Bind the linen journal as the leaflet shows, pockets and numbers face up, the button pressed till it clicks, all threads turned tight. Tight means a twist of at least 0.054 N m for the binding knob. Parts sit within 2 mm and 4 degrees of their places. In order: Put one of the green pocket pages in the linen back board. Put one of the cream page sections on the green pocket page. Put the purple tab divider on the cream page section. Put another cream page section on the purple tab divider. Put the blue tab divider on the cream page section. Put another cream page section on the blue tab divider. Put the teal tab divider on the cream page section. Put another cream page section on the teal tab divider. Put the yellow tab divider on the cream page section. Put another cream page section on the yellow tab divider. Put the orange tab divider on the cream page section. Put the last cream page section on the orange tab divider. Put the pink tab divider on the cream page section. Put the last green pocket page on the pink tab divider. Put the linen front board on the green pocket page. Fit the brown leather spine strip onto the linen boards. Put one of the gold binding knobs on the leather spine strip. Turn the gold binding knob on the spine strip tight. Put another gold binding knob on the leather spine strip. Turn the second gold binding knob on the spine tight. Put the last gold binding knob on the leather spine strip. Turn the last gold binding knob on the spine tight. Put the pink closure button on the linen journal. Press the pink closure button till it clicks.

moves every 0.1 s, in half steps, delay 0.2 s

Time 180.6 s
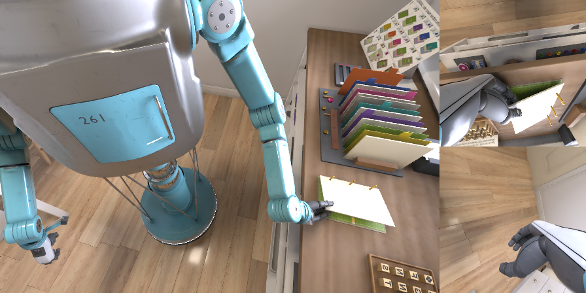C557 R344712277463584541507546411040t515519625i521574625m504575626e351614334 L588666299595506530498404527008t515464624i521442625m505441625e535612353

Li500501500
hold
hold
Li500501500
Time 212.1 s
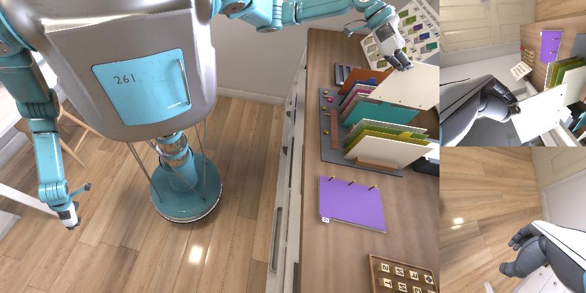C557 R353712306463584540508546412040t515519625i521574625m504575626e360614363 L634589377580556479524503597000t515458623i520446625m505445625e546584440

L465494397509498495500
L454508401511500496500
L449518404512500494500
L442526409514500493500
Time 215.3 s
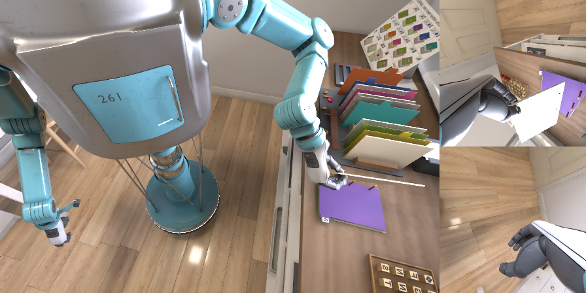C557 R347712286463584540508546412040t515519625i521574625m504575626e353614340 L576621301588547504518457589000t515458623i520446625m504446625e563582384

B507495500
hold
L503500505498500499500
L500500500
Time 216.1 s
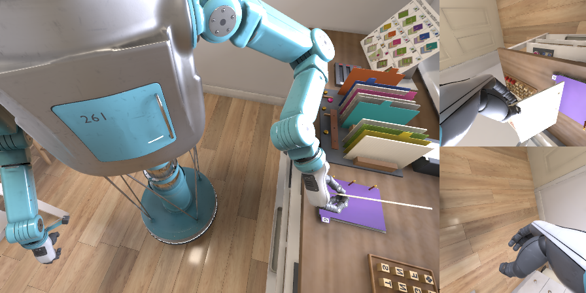C557 R345712278463584540508546412040t515519625i521574625m504575626e352614334 L574621293589546504518458589000t515458623i520446625m504446625e561582378

L498502499501500498500
L498512499510500498500
L500524497518502497500
L501536496526504493500
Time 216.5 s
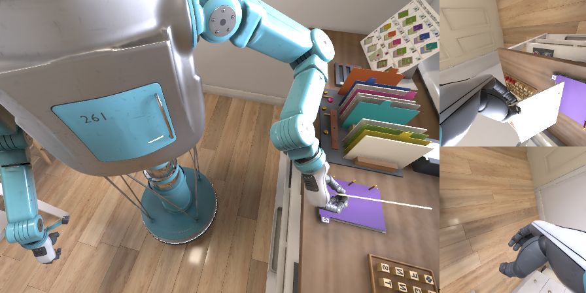C557 R345712278463584540508546412040t515519625i521574625m504575626e352614334 L574622293589546505518456588000t515458623i520446625m504446625e561583377

L499546494533504491500
L498548493536504491500
L499548494536504491500
L501548496535504492500
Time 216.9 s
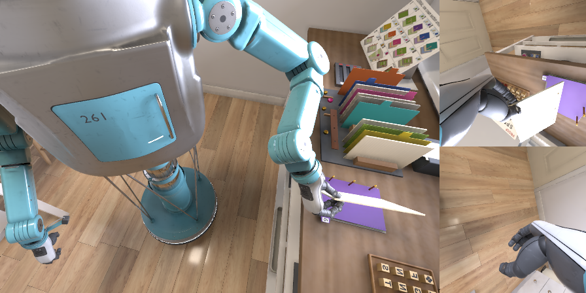C557 R345712278463584540508546412040t515519625i521574625m504575626e352614334 L574630292591540512517438576000t515458623i520446625m504446625e558591369

L501548496535502492500
L501550496536504491500
L500550497536504491500
L501548498535504492500
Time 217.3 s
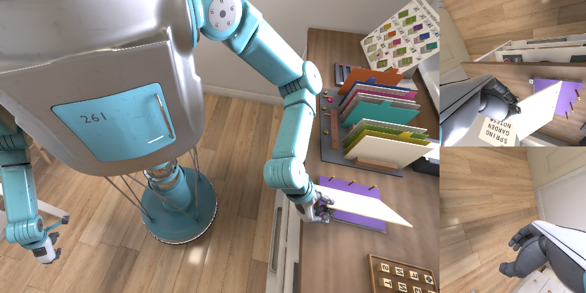C557 R345712278463584540508546412040t515519625i521574625m504575626e352614334 L574639292593531518515421559000t515459623i520446625m504446624e554596362

L504548498535504492500t503473487
L504550498535504492500
L503548500535504492500
L503538503528502494500
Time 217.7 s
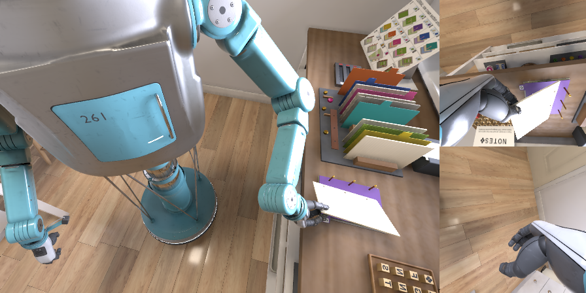C557 R345712278463584540508546412040t515519625i521574625m504575626e352614334 L575650291595520522511407535000t515459624i520446625m504447624e549601353

L503528503519502495500
L502516501510502498500
hold
L500498500500500500500
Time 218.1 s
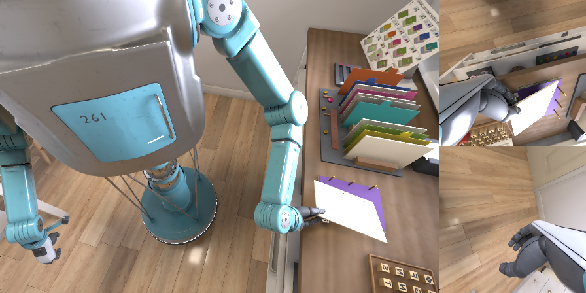C557 R345712278463584540508546412040t515519625i521574625m504575626e352614334 L576658292597510523507401513000t515459624i520446625m504447624e544604345

L500498500
L503498500501498498500
L512494504501496493500
L521486512503492487500
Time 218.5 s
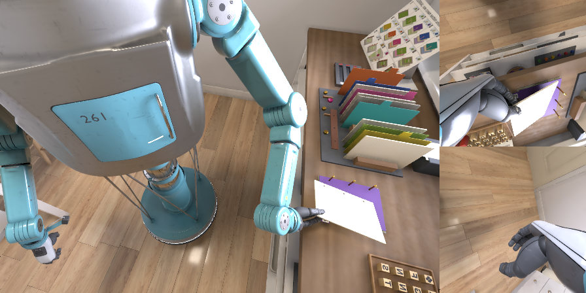C557 R345712278463584540508546412040t515519625i521574625m504575626e352614334 L576658292597510523507401513000t515459624i520446625m504447624e544604345

L529482516504490483500
L534482518502488481500m501508496
L541488523501490486500
L542496524502496491500
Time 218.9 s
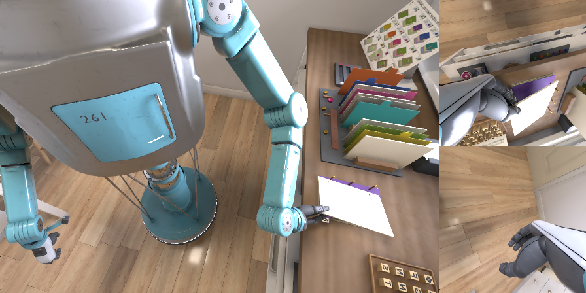C557 R345712278463584540508546412040t515519625i521574625m504575626e352614334 L580656294596501528498401511000t515459624i520447625m504447624e544603344

L529514516
L512526507
L502520501500500500500
hold
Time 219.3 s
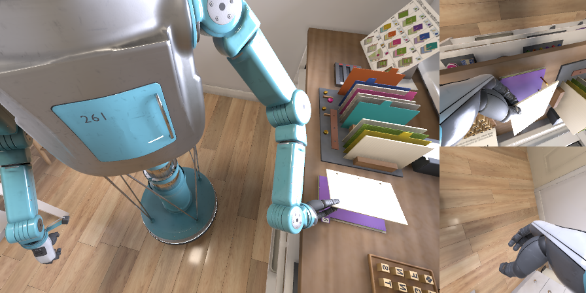C557 R345712278463584540508546412040t515519625i521574625m504575626e352614334 L588655298594494533490401510000t515459624i520447625m505447624e546602345

hold
hold
hold
hold
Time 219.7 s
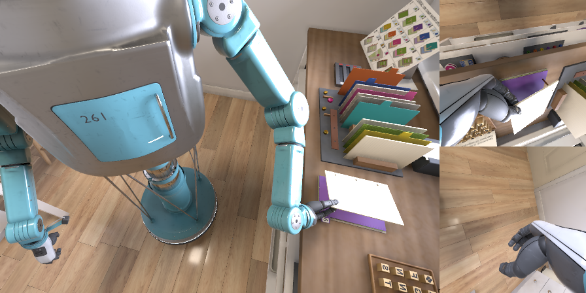C557 R345712278463584540508546412040t515519625i521574625m504575626e352614334 L588658298594494533491401510000t515459624i520447625m505447624e545603344

L500500503
hold
L499500502
hold
hold
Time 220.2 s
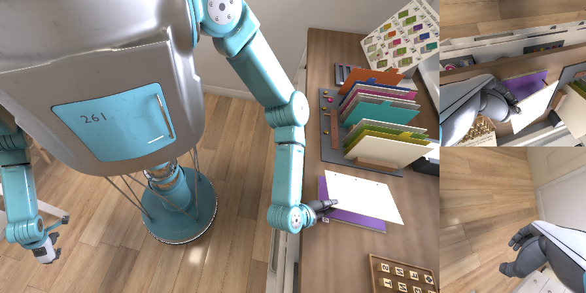C557 R345712278463584540508546412040t515519625i521574625m504575626e352614334 L588658299594495533491401510000t515459624i520447625m505447624e545603345

L502506501500500497500
L502512501499500494500
L500514500499500494500
L500516500
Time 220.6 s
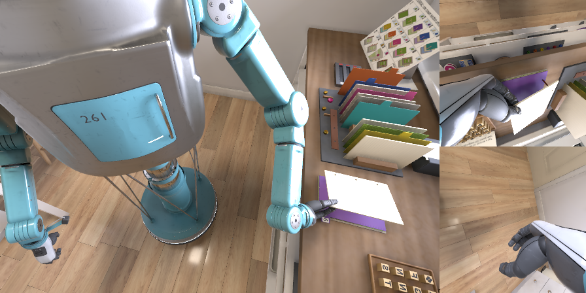C557 R345712278463584540508546412040t515519625i521574625m504575626e352614334 L588659299594493533489401510000t515459624i520447625m505447624e544604344

L498516499
L498514499498500499500
L500510500494500501500
L502508501490500502500
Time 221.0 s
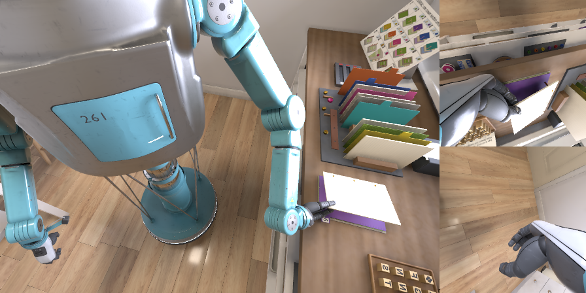C557 R345712278463584540508546412040t515519625i521574625m504575626e352614334 L588662299594492533487401511000t515460624i520447625m505447624e542605343

L502506504487500503500
L502506504488500506500
L502504504487502513500
L502504504490504518500
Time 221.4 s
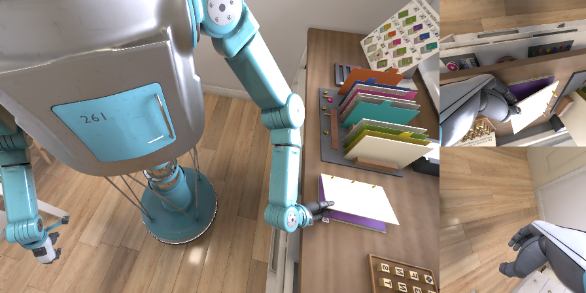C557 R345712278463584540508546412040t515519625i521574625m504575626e352614334 L588664299594496533490402518000t515460624i520447625m505447624e543605345

L502502501492506519500
L502502501492506516500
L502502501494502511500
L502500501499500504500
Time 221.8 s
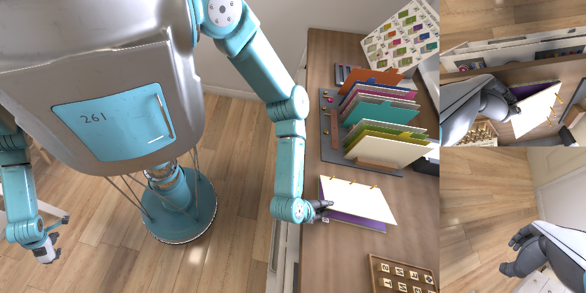C557 R345712278463584540508546412040t515519625i521574625m504575626e352614334 L588665300595512529504404526000t515459624i520447625m505447624e547602352

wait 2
L500500500
hold
Lt501485494i500511495m500504498
Lt499500500i500501500m500501500
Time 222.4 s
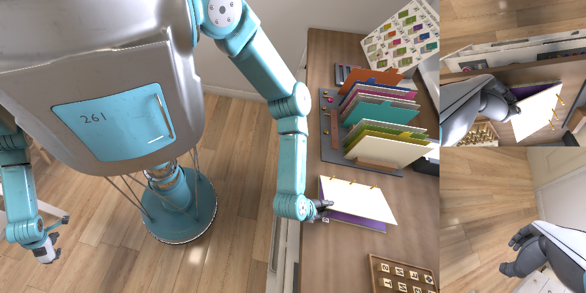C557 R345712278463584540508546412040t515519625i521574625m504575626e352614334 L589665300595514529506404527000t515460624i520446625m505446624e548602352

Lt500501500i500499500m500499500
Lt500501500i500499500m500498500
Lt500501500i500498500m500498500
Lt500502500i500498500m500497500
Lt500503500i499497500m500497500
hold
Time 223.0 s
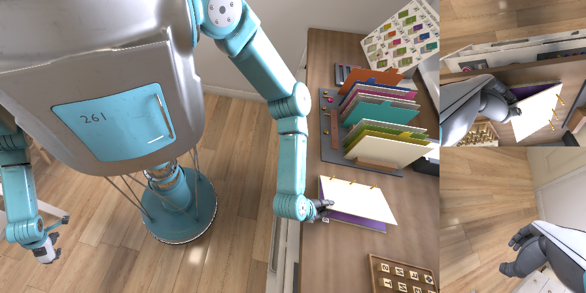C557 R345712278463584540508546412040t515519625i521574625m504575626e352614334 L588665300595514529506404527003t515462624i520444625m505444625e548602352

hold
hold
hold
hold
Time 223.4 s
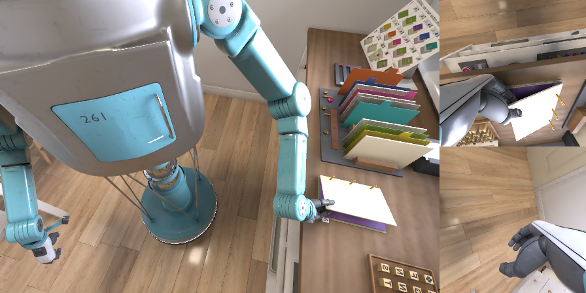C557 R345712278463584540508546412040t515519625i521574625m504575626e352614334 L589665300595514529506404527009t515465624i519441625m505441625e548602352

L482500506
L463500511
L450500514
L447496511
L450492508
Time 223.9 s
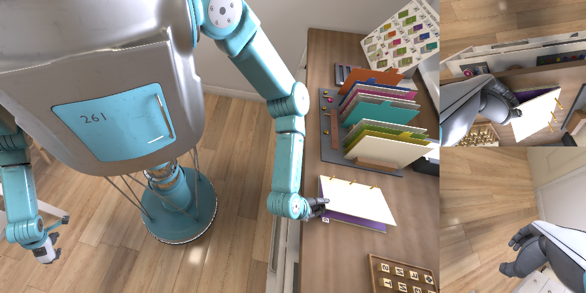C557 R345712278463584540508546412040t515519625i521574625m504575626e352614334 L582665302595514529506404527009t515465624i519441625m505441625e547603354

L456488503t500501500i501500500
L473492501i501499500m500499500
Lt500502500i502499500m499499500
Li501499500
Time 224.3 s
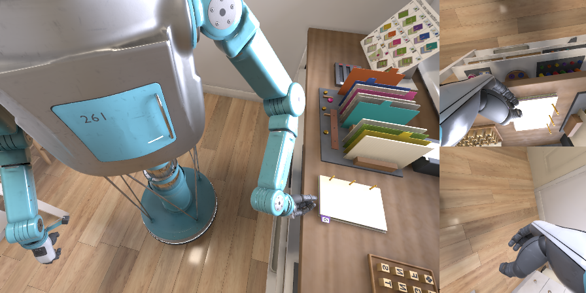C557 R345712278463584540508546412040t515519625i521574625m504575626e352614334 L573663303595514529506404527009t515465624i520441625m505441625e546605355

hold
hold
Le485512509
Le466528516
L498500499e452534520
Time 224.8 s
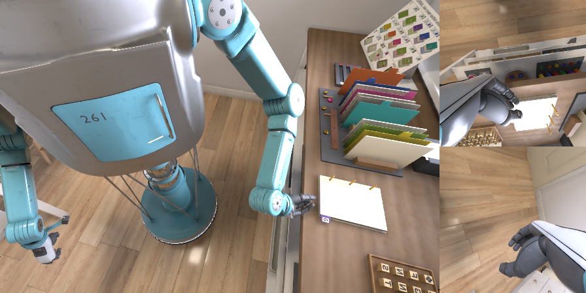C557 R345712278463584540508546412040t515519625i521574625m504575626e352614334 L573663303595514529506404527012t515467624i521440625m504440625e544606356

Le448536519
L500500500e443534516
Le440532513
Le437530508
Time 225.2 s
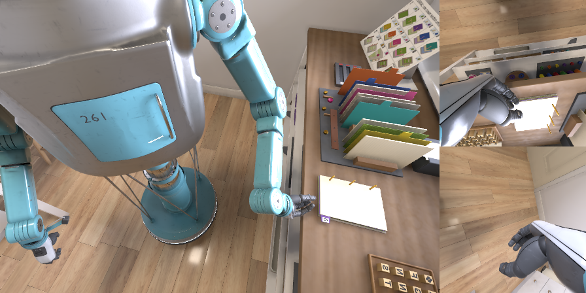C557 R345712278463584540508546412040t515519625i521574625m504575626e352614334 L573663303594515530506404527012t515467624i521440625m504440625e536611359

Le433528502
Le430524497
Le433520494
Le455512495
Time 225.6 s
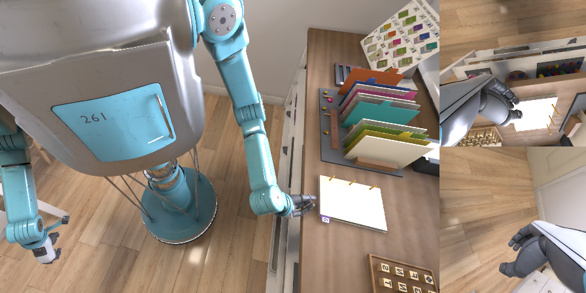C557 R345712278463584540508546412040t515519625i521574625m504575626e352614334 L573663303594514530506404527012t515467624i521440625m504440625e523618360

L500500500
hold
hold
hold
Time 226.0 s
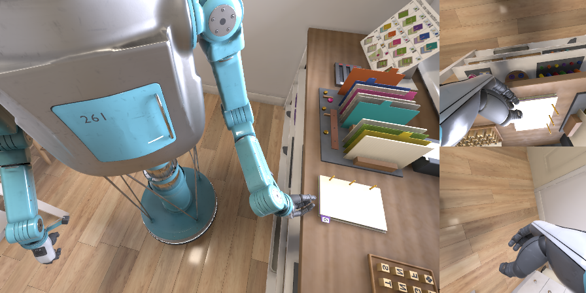C557 R345712278463584540508546412040t515519625i521574625m504575626e352614334 L573663303595514529506404526012t515467624i521440625m504440625e513621359

L505486504492502504500
L513470506484504510500
L524454509477508512500
L530446511473510514500
L534444512472510516500
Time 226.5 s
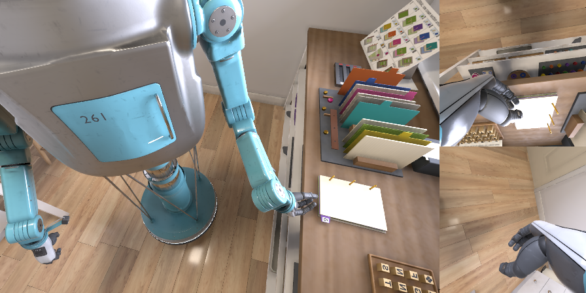C557 R345712278463584540508546412040t515519625i521574625m504575626e352614334 L574660303594519527510406532012t515467624i521440625m504440625e514621362

L537444512470508517500
L538446513470508517500
L540446514469510516500
L540446514469510516500
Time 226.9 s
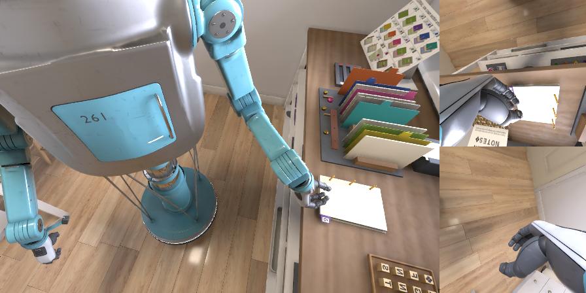C557 R345712278463584540508546412040t515519625i521574625m504575626e352614334 L581649305593535515523417550012t515467624i521440625m504440625e520618373

L540446514472510516500e523480535
L538448513472510516500
L538450513470510517500
L540448514469510516500
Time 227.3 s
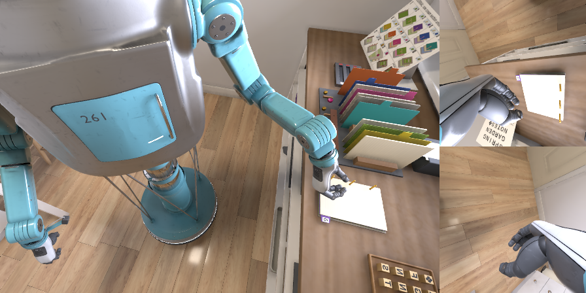C557 R345712278463584540508546412040t515519625i521574625m504575626e352614334 L590637308587549496539436566012t515467624i521440625m504440625e527612384

L541450516469508516500
L541450516470508517500
L541450513470510517500e523484506
L541450513470510517500e523486498
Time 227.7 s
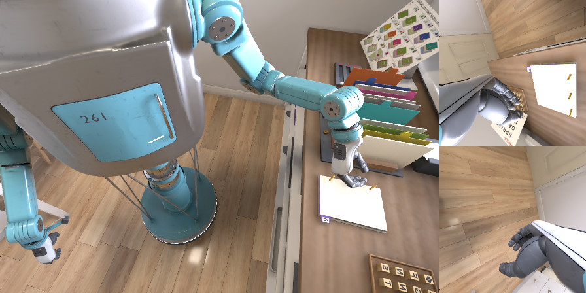C557 R345712278463584540508546412040t515519625i521574625m504575626e352614334 L598627310581556481549455575012t515467624i521440625m504440625e531608388

L540454514472510516500
L532462511477508512500
L522472508482504509500
L512484504491502505500
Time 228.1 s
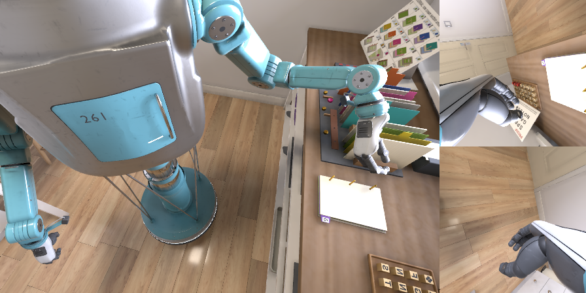C557 R345712278463584540508546412040t515519625i521574625m504575626e352614334 L607615313570559461560481578012t515467624i521440625m504440625e537604389

hold
hold
hold
hold
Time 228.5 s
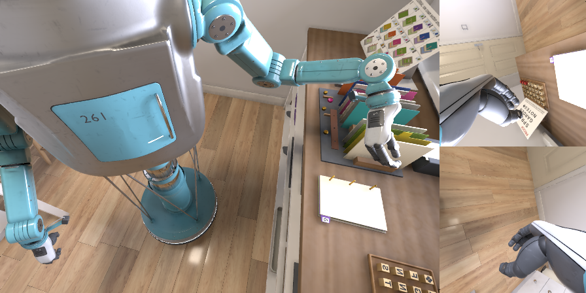C557 R345712278463584540508546412040t515519625i521574625m504575626e352614334 L609612314568559456561488578012t515467624i521440625m504440625e539603388

B499501500
B495505504
B486512512
B476521520
B468529526
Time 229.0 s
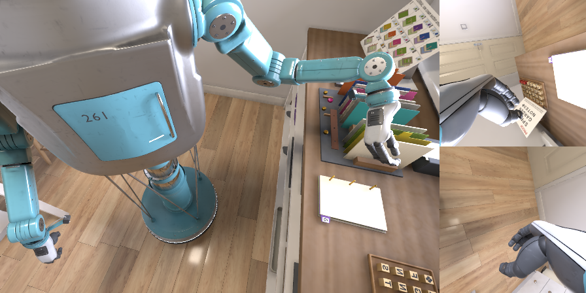C557 R347712279463584540509546412040t515519625i521574625m504575626e353614336 L611612319569559457560487579012t515467624i521440625m504440625e539603393

B461534531
B457538535
B455539537
B455539537
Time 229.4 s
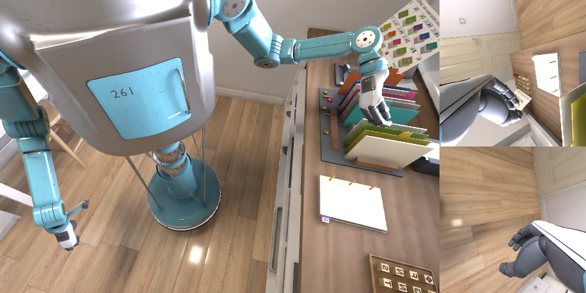C557 R360712290459584537516546413040t515519625i521574625m504575626e360614345 L620613352572559463554488584012t515467624i521440625m504440625e542603414

B457537534
B462533531
B469527526
B478520519
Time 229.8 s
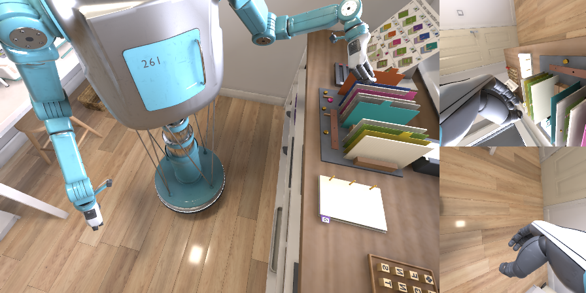C557 R377711309455584531527546415040t515519625i521574625m504575626e372614365 L628613402576559472543488589012t515467624i521440625m504440625e542603459

B487511511
hold
hold
hold
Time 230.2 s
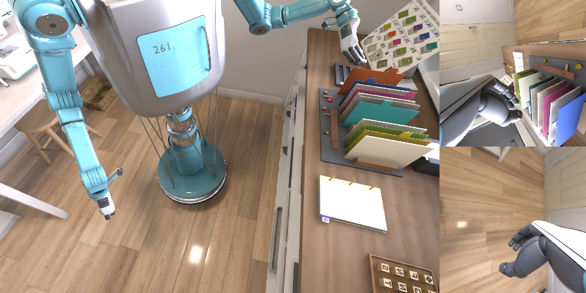C557 R382711315454584529530546416040t515519625i521574625m504575626e374614371 L629613418577559474539488591012t515467624i521440625m504440625e541603471

hold
hold
hold
hold
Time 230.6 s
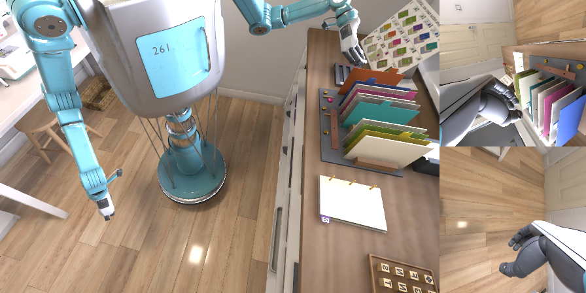C557 R382712314454584530530546416040t515519625i521574625m504575626e374614371 L628613417577559475539488591012t515467624i521440625m504440625e541603471

L518522510490502502500
L539546519481506505500
L551562523475508505500
L558570524474508507500
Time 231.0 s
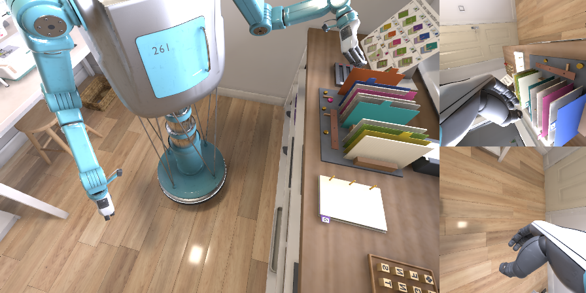C557 R382712314454584530530546416040t515519625i521574625m504575626e374614371 L631616418576559471541493591012t515467624i521440625m504440625e541603470

L552566519474506507500
L541556513478506505500
L525538507487502503500
L509516502496500502500
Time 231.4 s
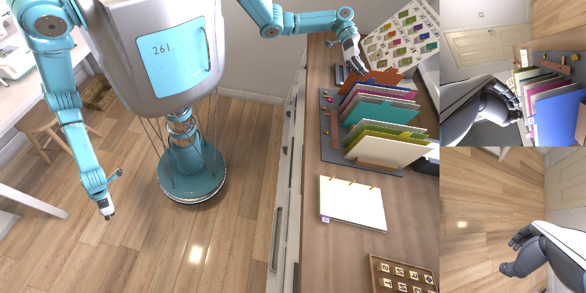C557 R382712314454584530530546416040t515519625i521574625m504575626e374614371 L643631422570554453547515587012t515467624i521440625m504440625e553600461

hold
L499500502
hold
L500514500
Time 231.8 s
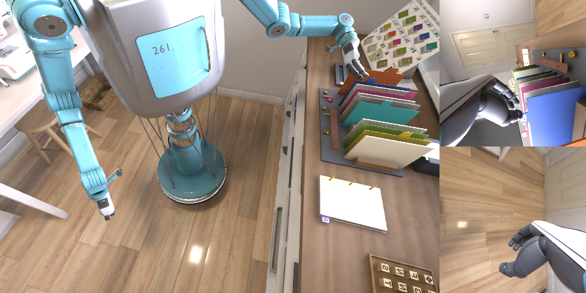C557 R382712314454584530530546416040t515519625i521574625m504575626e374614371 L644633422570553452547517587012t515467624i521440625m504440625e555599460

L496530499503500500500
L496536499
L498534499
L500530500
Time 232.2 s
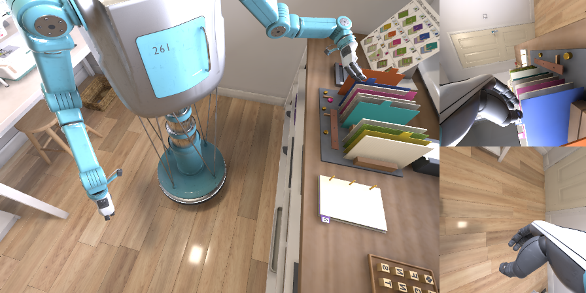C557 R382712314454584530530546416040t515519625i521574625m504575626e374614371 L643638422570554453547516587012t515467624i521440625m504440625e556600458

L500524500
L500516500
Lm500500501
L500508500
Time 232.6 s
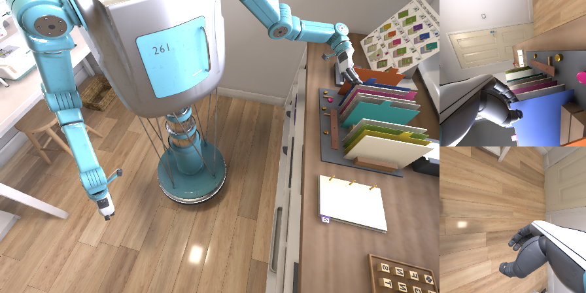C557 R382712314454584530530546416040t515519625i521574625m504575626e374614371 L643642422570553452547516587012t515467624i521440625m504440625e557599457

Lt501499500i500501500
Lt501495500i500505500m501505500
Lm501506500
Lt500496500i500506500m501506500
Lt500496500i500506500m500505500
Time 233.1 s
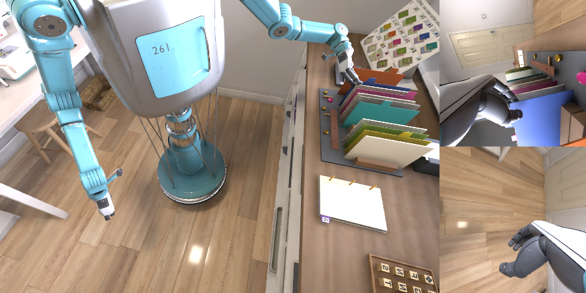C557 R382712314454584530530546416040t515519625i521574625m504575626e374614371 L643642422570553452547516587010t515465624i521441626m503440626e557599457

L500500500t500496500m500504500
Lt500499499i500502499m500501499
Lt501489496i499508497m500503498
Lt502480491i499513494m500506496
